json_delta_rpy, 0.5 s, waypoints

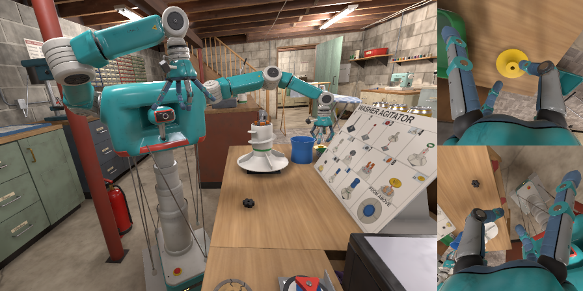R 418 38 321, 0 1 -100, -100 -9 -1, 31, tips 0 -22 124, 92 0 113, 0 22 123, -95 0 110. L 298 781 52, 0 -1 -100, -86 -52 1, 43, tips 0 28 123, 90 0 114, 0 -28 123, -96 0 109. Base. Camera 1003 -114 380, -88 37 -30, 41 91 -8

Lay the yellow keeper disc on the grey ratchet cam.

{"right": {"position": {"x": -0.1, "y": -0.1, "z": 0.0}, "index": {"index_x": 4.4, "index_y": 0.0, "index_z": -4.1}, "middle": {"middle_x": 0.0, "middle_y": 0.1, "middle_z": 0.0}, "ring": {"ring_x": -1.4, "ring_y": 0.0, "ring_z": -0.8}}, "left": {"position": {"x": -3.8, "y": 4.1, "z": -30.5}, "rotation": {"roll": -0.1, "pitch": -0.3, "yaw": 0.0}, "grip": 0.21, "thumb": {"thumb_x": 0.0, "thumb_y": -11.0, "thumb_z": 0.0}, "index": {"index_x": 6.0, "index_y": 0.0, "index_z": -5.0}, "middle": {"middle_x": 0.0, "middle_y": 11.0, "middle_z": 0.0}, "ring": {"ring_x": 0.4, "ring_y": 0.0, "ring_z": 0.0}}, "base": {"forward": 0.2, "left": 0.0, "turn_left": 0.0}}
